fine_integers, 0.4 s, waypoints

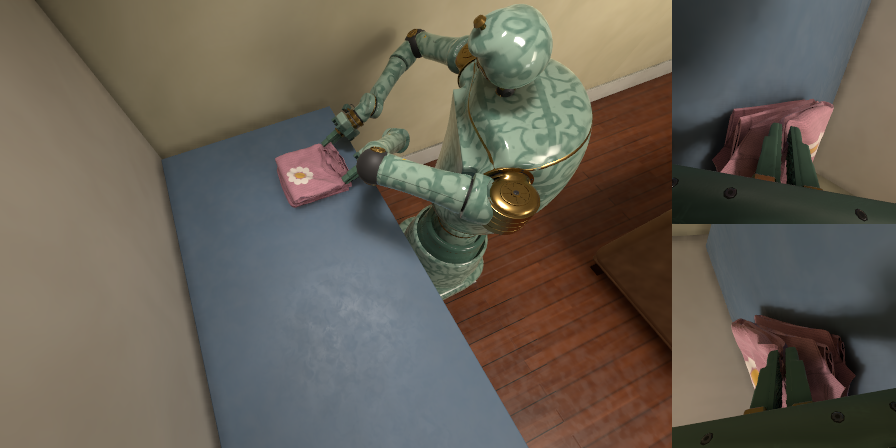R 535 -178 65, 75 41 -52, -45 -26 -85, 6. L 449 -23 66, 74 42 -52, 45 26 85, 7. Base. Camera 415 619 971, 6 -46 -89, -100 -8 -2
53491,-17810,6488,-18929,11005,-6286,613,44890,-2300,6558,11976,20555,11542,709,0,0,0

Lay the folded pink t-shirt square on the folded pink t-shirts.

53396,-17852,6771,-18926,10999,-6286,2213,44806,-2343,6863,11972,20550,11552,2797,-8,-12,-3
